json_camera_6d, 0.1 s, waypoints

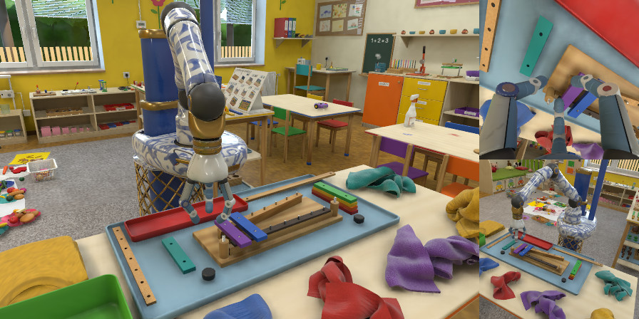R -70 122 745, -2 94 33, 85 -17 51, 43, tips 0 -30 147, 26 15 147, -25 15 147. Base. Camera 466, 1 -94 -34
{"arm": {"position": [-0.070, 0.122, 0.745], "rotation": [-0.534, -0.291, 0.793, 0.845, -0.165, 0.509], "gripper": 0.043, "thumb": [0.000, -0.030, 0.147], "index": [0.026, 0.015, 0.147], "middle": [-0.025, 0.015, 0.147]}, "base": [0.000, 0.000, 0.000]}

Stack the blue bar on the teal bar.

{"arm": {"position": [-0.001, 0.116, 0.771], "rotation": [-0.542, -0.296, 0.787, 0.840, -0.166, 0.516], "gripper": 0.044, "thumb": [0.000, -0.030, 0.147], "index": [0.026, 0.015, 0.147], "middle": [-0.026, 0.015, 0.147]}, "base": [0.001, 0.000, 0.000]}
